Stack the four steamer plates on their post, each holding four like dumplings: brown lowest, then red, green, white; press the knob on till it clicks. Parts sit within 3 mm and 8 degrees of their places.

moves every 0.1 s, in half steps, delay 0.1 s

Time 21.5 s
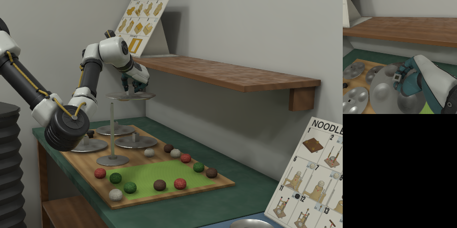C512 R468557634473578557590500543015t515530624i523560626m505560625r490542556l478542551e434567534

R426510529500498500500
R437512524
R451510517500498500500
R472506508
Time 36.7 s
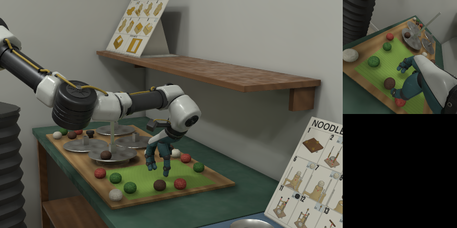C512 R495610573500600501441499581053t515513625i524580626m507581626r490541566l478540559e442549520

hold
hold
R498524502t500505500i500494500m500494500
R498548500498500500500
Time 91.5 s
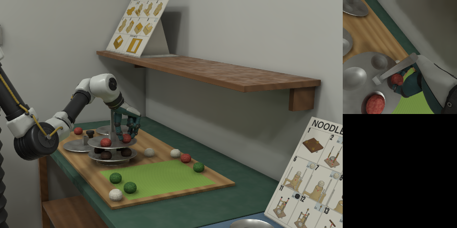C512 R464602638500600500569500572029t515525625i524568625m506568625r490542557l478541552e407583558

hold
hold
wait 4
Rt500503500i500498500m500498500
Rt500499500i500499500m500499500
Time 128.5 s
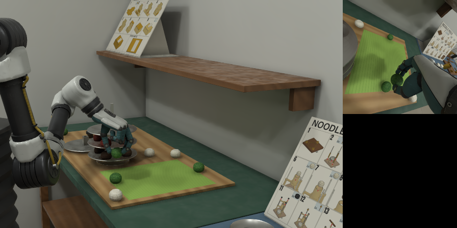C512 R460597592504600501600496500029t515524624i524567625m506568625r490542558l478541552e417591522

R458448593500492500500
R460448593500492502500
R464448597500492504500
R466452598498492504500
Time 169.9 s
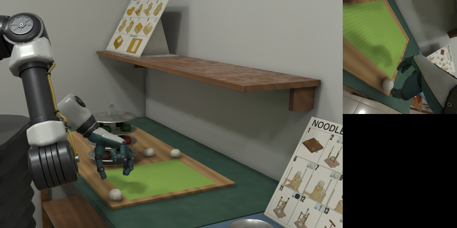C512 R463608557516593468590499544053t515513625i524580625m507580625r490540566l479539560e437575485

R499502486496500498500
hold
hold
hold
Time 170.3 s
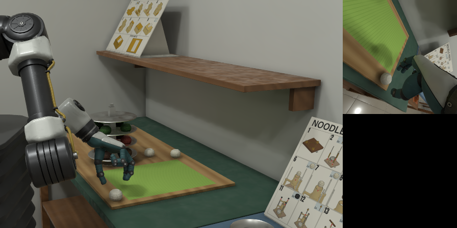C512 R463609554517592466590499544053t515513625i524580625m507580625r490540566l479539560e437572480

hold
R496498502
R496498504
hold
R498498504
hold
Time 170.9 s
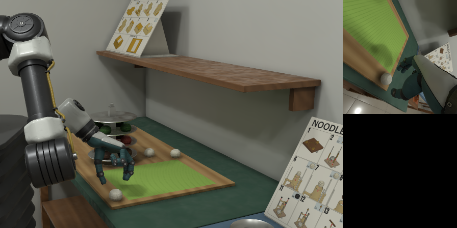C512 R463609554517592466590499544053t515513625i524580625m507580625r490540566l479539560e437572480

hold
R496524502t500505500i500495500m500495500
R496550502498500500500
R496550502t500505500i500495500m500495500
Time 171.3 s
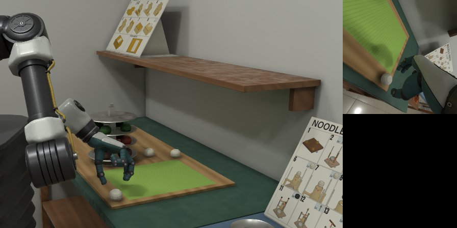C512 R463611554517592466590499544050t515514625i524579625m507579625r490540566l479539560e436573480

R498534502t500505500i500495500m500495500
R498516502t500504500i500495500m500495500
Rt500505500i500495500m500495500
Rt500505500i500495500m500495500
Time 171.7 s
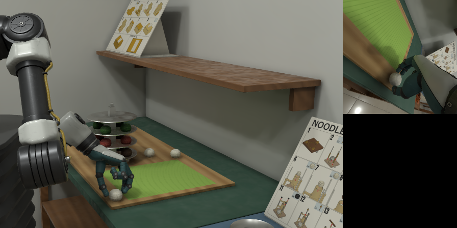C512 R463619554517592465590500544037t515520625i524572625m506572625r490540566l479539560e432574480

Rt500502500i500495500m500495500
Rt500500499i500501500m500495500
Rt501506498i499499499m500499499
Rt501512498i499497499m500498499r500500497l500500498
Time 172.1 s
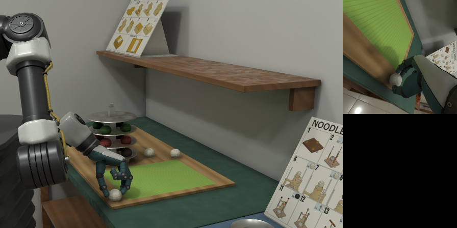C512 R463619554517592465590500544032t515521625i524569626m507567626r490540566l479539560e432574480

R498494502t500508499i500497500m500499499
R498476502t500505500r500500497l500500497
R496456506500498500500r500500497
R492440527500490500500t500505499m500497499l500501498
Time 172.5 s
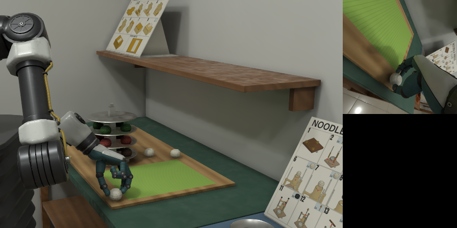C512 R463618554517592465590500544030t515524624i524569626m507568626r490540563l479539557e433573480

R485434553498482500500t500506499i499496499m500496499r500501498l500501498
R479436576498476500500
R478444588498470500500t500506499r500501499l500501499
R476448592498468500500t500507499
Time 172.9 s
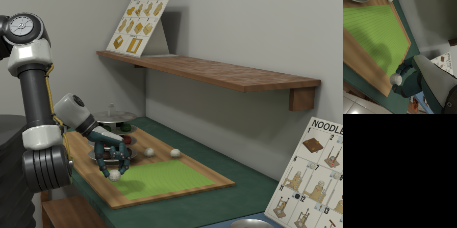C512 R461605563521592467584500553029t515524625i524568625m507567625r490541560l478540555e432580489

R476446592498464502500r500500499l500500499
R474442592500464502500
R474440590500462502500
R472440588500460502500r499501499
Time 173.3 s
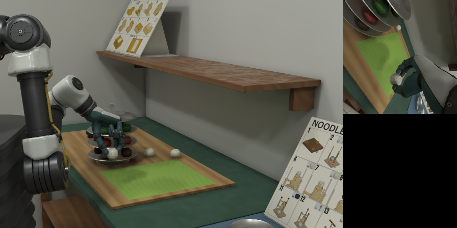C512 R458594583527592472569502572028t515524625i523568625m507567625r490541559l478540554e425590511

R468438584500460502500
R464438585502462502500m499496499l501501499
R459440583502462502500i500496499
R458446585502460500500t500508498r500500499
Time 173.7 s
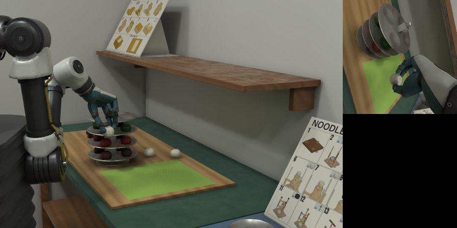C512 R452582601532593481546502589028t515525625i523568625m506567625r490542559l478541553e418592535

R458450589502460500500
R458460593502462500500
R460468599502464500500
R463474603502464498500
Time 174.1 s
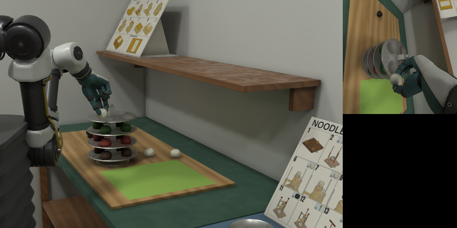C512 R444572620536593491520502598027t515525624i524567625m506566625r490542558l479541553e410588556

R469478600504464498500
R478482586504470498500
R486486567502478500500
R492490537502488500500
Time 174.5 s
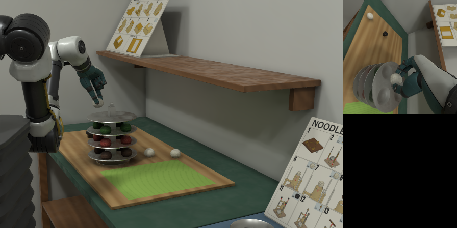C512 R439568641539592501495501600027t515525624i524567625m506567625r490542558l479541553e409582569

R497494512
R498498498502498500500
R498498496
hold
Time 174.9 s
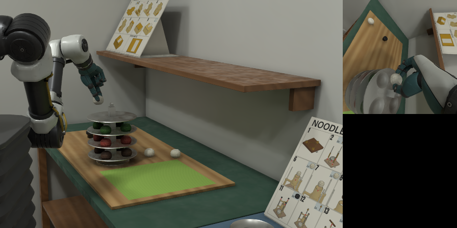C512 R438567647539592504490500599027t515525624i524567625m506566625r490542558l479541553e410580572

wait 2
R498496496
R498496494
hold
R498496496
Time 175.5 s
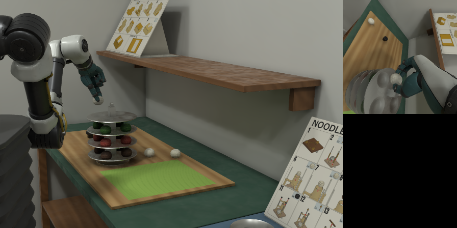C512 R438567646539592504489500599027t515525624i524567625m506566625r490542558l479541553e410581572

hold
Rt499507499i499496499m500496498
R498514498
R496544496
R496558496
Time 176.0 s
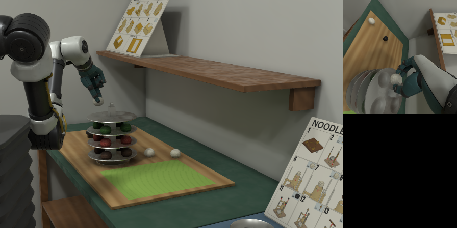C512 R438570646539592504489500599027t514525625i523567625m506566625r490542558l479541553e410581571

R498546496
R498526498
hold
hold
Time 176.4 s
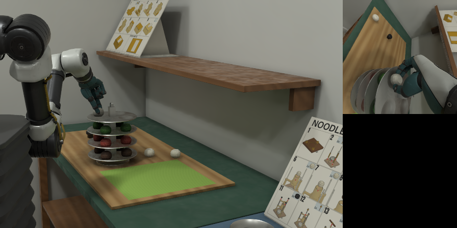C512 R438579646539592504489500599027t514525625i523567625m506566625r490542558l479541553e410585564

hold
Rt500504500i500498500m500498500
Rt500499500i500500501m500499500
Rt500498500i500502500m500502500
R498490498t500496500i500504500m500504500
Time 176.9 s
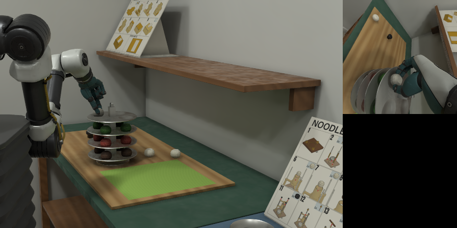C512 R438579646539592504489500599029t514523625i523567626m506566625r490542558l479541553e410585564

R498472498t500491500i500511500m500511500r500500502l500499502
R500456504t501490499i500511500m500512500
R514456531502502506500r500497504l501498503
R532470562503502514500t501497500r500498504l501498503
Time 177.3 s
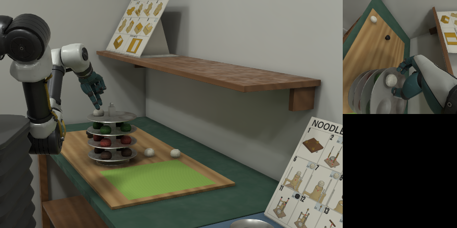C512 R438573647538592505489500599049t514514624i523578625m506578625r490542560l478540554e410583567

R548490583503504520500l501499503
R554508591505502522500r500500502l500500502
R552522589507502522500t500501500r500500502l500500502
R552530585507502522500r500500502
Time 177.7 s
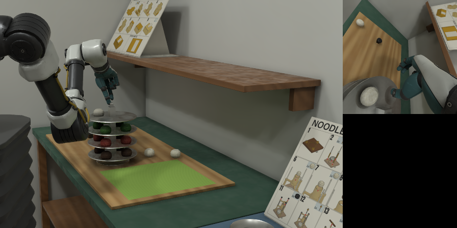C512 R448573664526596506492496600053t515513625i523580625m506580625r490540564l479539558e427577576

R549544575508502524500r500500502
R550560563510502525500l500501501
R551578543510502525500
R551588519510502525500
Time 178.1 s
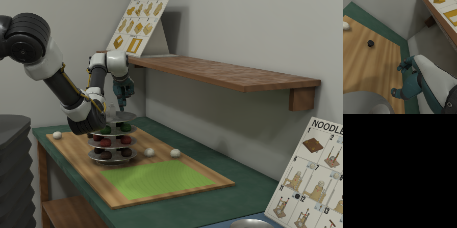C512 R459584679509599511494490599052t515513625i523580625m506580625r490540566l478539559e439570579

R552586495506500526500
R556578472500496526500
R559560452493494522500
R562542436487494521500
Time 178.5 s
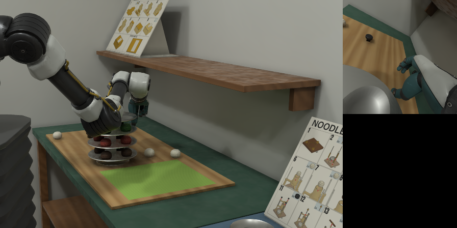C512 R470601677491599512495487599052t515513625i523580625m506580625r490540566l478539560e451569573

R561530424485492517500
R559524418485492515500
R547518425487494513500
R536510441489496509500
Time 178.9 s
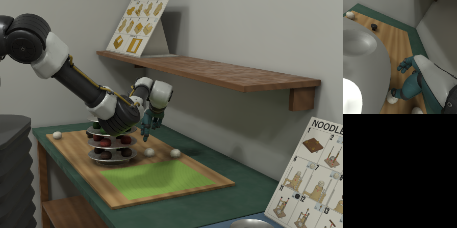C512 R482608661478598502491496600052t515513625i523580625m506580625r490540566l478539560e465565563

R520504465
hold
hold
hold
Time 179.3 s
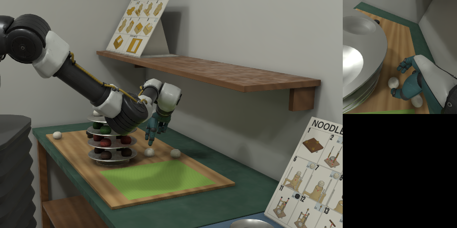C512 R485609655476597498490500599052t515513625i523580625m506580625r490540566l478539560e470563558

hold
R498524498500498500500t500505500i500495500m500495500
R498548498
R496550498t500505500i500495500m500495500
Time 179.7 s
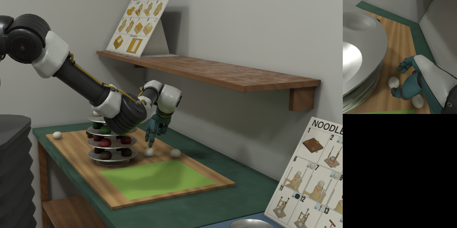C512 R485613655475597497489500599047t515516625i523577625m506577625r490540566l478539560e470563559

R498534500t500504500i500495500m500495500
R498514498t500504500i500495500m500495500
Rt500504500i500495500m500495500
R498496498t500505500i500495500m500495500
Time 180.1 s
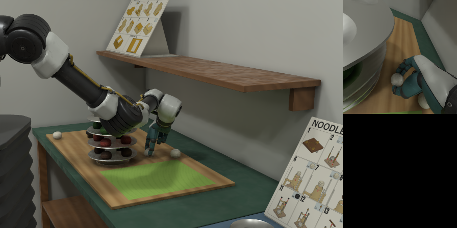C512 R485620655475597497489500599036t515521625i523571625m506571625r490540566l478539560e466565561

Rt500502500i500495500m500495500
Ri500499500m500499500
Rt500507498i500499499m500499499r500500499l501500499
Rt501510498i500498499m500498499r500500497l501500497
R498492498i500496499m500496499
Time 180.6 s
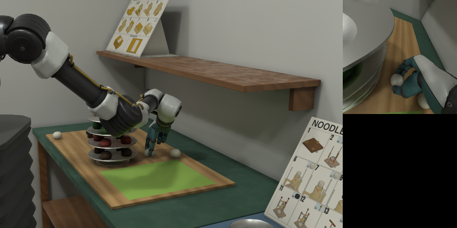C512 R485620655476597497489500599032t515522625i524568625m506569625r490540566l479539559e466565561

R498474498r500500497l500500497
R498454496500502500500t500507499r500500497
R495444490502510498500r500500497l500500498
R493446484506518496500r500500497l501501498
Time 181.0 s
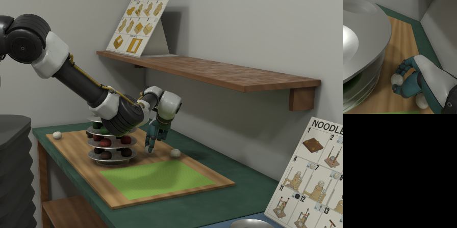C512 R485615655476597497490500599030t515523624i524568625m506569625r490540562l479540556e468564559

R489456479508524493500
R489464479508528493500r500501498l500501498
R489470479506528494500
R493470480506528494500
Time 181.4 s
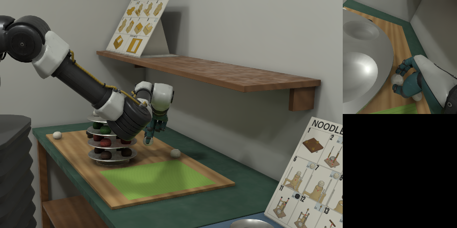C512 R484607652480598505506496600029t515524624i524568625m506568625r490540559l479541553e474564547

R495464480504530494500t501507499i499496500m500496499r500501499
R499454482504532494500
R501436484502534496500
R503420488498536498500
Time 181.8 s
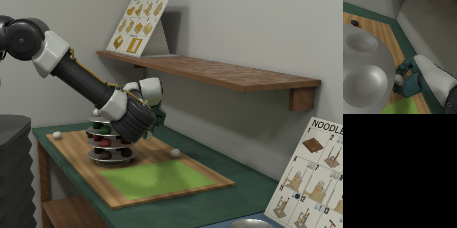C512 R483600648487598512526492596029t515524624i523567626m506568625r490541558l478541553e477562539

R497408490496538500500
R489404491496540502500
R473412486496540506500
R459422481497538508500
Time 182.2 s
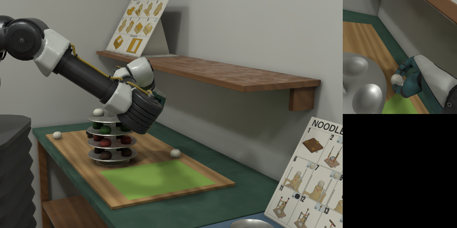C512 R483582646490599514551493586028t515524624i523567626m506568625r490541558l478541553e481556539

R440442472499538510500
R430458465501536512500
R431472462503532512500
R442478466503526510500
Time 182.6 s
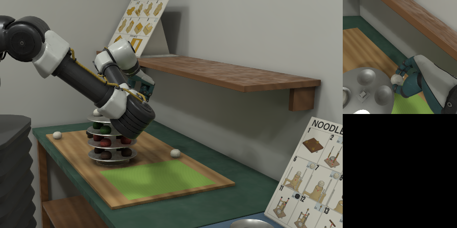C512 R473570641488598517573497569028t515524624i523567626m506568625r490541558l478541553e474563546

R464488478500516506500
hold
hold
hold
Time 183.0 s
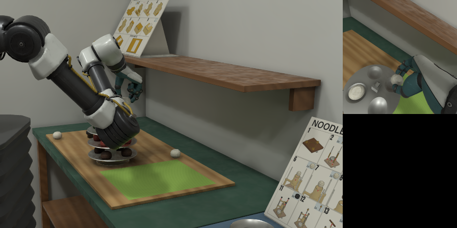C512 R465567637486597521581500559028t515524624i523567626m506567625r490541558l478541553e465571550

hold
hold
R492496501
R492496503
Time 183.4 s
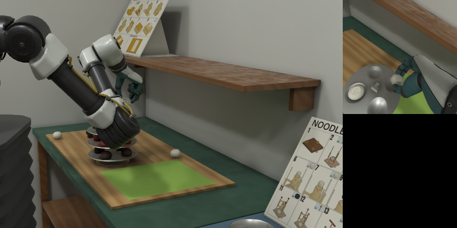C512 R465567637485597520581500559028t515524624i523567626m506567625r490541558l478541553e465571550

R494498502
hold
hold
hold
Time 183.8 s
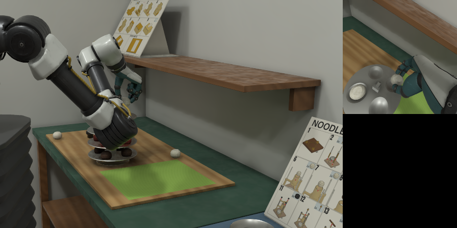C512 R464567637485597520581500559028t515524624i523567626m506567625r490541558l478541553e464572551

R496528500
R496558500
R498560500
R498536500
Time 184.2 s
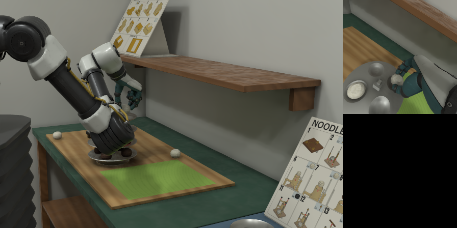C512 R464575637485597520581500559028t515524624i523567626m506567625r490541558l478541553e462574548

hold
R498502498
hold
hold
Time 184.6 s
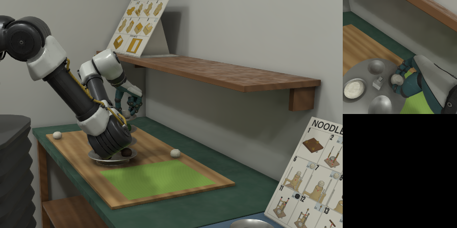C512 R465579637485597520581500559028t515524624i523567626m506567625r490541558l478541553e460576545

R496496500
hold
Rt500503499i500498499m500498499
Rt499500500i500499500m500499500
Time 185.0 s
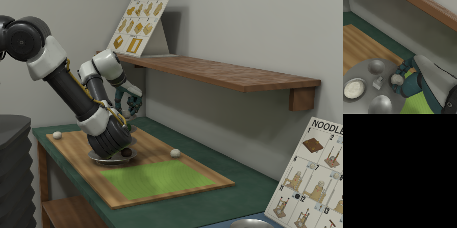C512 R464579637485597520581500559028t515524624i523567626m506567625r490541558l478541553e460576545

Rt500498500i500502500m500502500
R498494500t500496500i500505500m500505500
R498482500t500490500i500513500m500511500r500500502l500500502
R498462500i500512500m500511500l500499504
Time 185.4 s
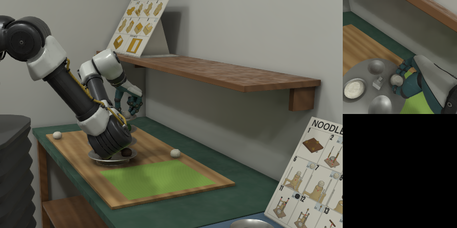C512 R465578637485597520581500559035t515520625i523570626m506571625r490541558l478541553e460576545

R514458507498496498500t500494500r500499506
R543468519493486492500l500500503
R570496525491478489500r500500504l500500502
R580524527491472487500r500500502l500500502
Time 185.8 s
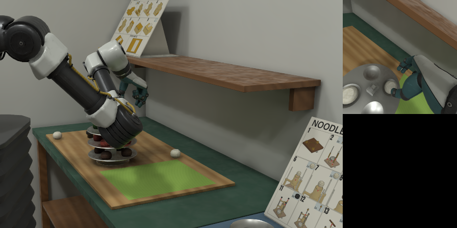C512 R471572639488598516577499564053t515513625i523581626m506580625r490540564l478540557e468569548

R576552525493470486500t500501500r500500502
R560572524497472486500
R545586521499472486500l501499501
R537592520499472488500
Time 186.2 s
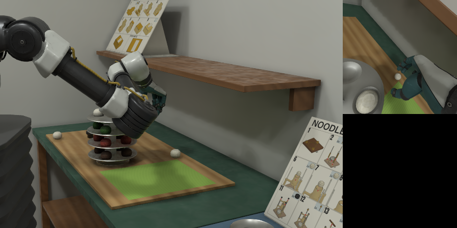C512 R486584644494599509562496578053t515513625i523581626m506581625r490540566l478540559e477561543

R537594520499472488500
R539590519499472490500
R541574519499474492500
R543556519498476496500
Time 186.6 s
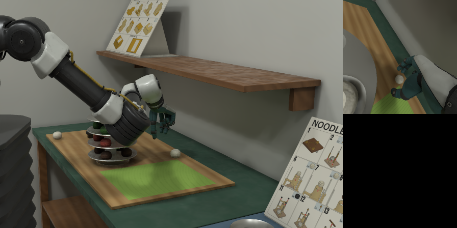C512 R495603648499600507545494589052t515513625i523581626m506581625r490540566l479539559e473566543

R545534519496476496500
R545518519494478498500
R541506517492482499500
R533498514494486498500
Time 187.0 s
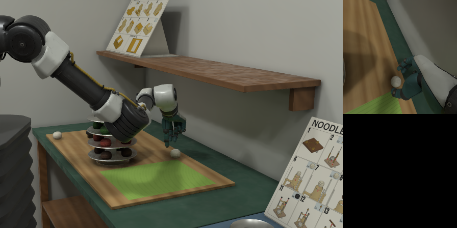C512 R505610652500600503530497595052t515513625i523581626m506581625r490540566l479539559e471565550

R518496507496490500500
R508496501
R500496498
hold
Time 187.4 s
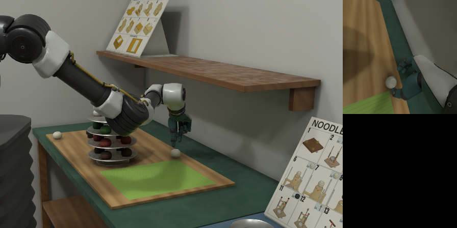C512 R509610653499600500524500597052t515513625i523581626m506581625r490540566l479539559e471563556

hold
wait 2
R500494496
hold
hold
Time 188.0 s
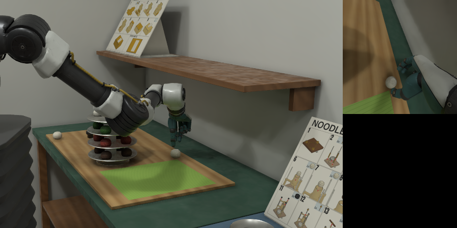C512 R509610653499600500524500597052t515513625i523581626m506581625r490540566l479539559e471563556

hold
R498524498500500498500t500505500i500495500m500495500
R498548498
R496550498t500505500i500495500m500495500
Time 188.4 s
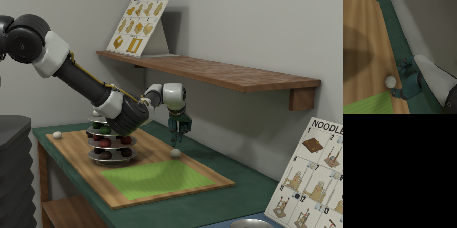C512 R509611653500600500524500597050t515515625i523580626m506579625r490540566l479539559e471563556

R498532498t500504500i500494500m500495500
R498514498t500504500i500494500m500495500
R498502498t500504500i500494500m500495500
Rt500505500i500494500m500495500
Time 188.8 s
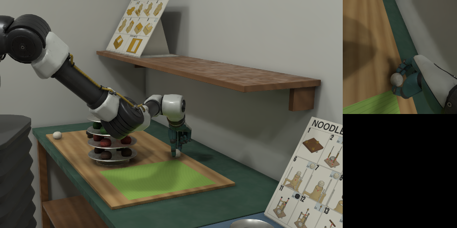C512 R509620653500600500524500597037t515520625i523572626m506572625r490540566l479539559e467566558

Rt500500499i500498500m500495500
Rt500504499i500498499m500499499
Rt501509499i500496499m500498499r500500498l500500498
Rt501510499r500500497
